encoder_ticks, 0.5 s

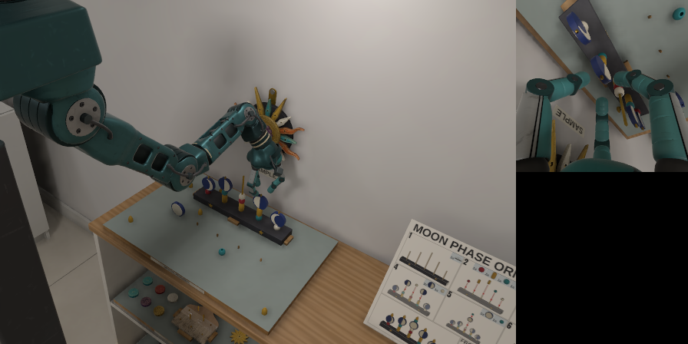R joints 4 38 66 -35 -83 -120, 610 -102 168, 1 0 -100, -40 91 -1, 36, tips 0 -27 153, 23 13 153, -23 13 153. Torso joints 803. Base. Camera -302 -552 952, 72 37 -58, 50 -86 8
2095,2481,2796,1650,1101,681,36,0,-27,153,23,13,153,-23,13,153,803,0,0,2048

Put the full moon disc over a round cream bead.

2015,2396,3006,1638,943,654,36,0,-27,153,23,13,153,-23,13,153,803,0,0,2048
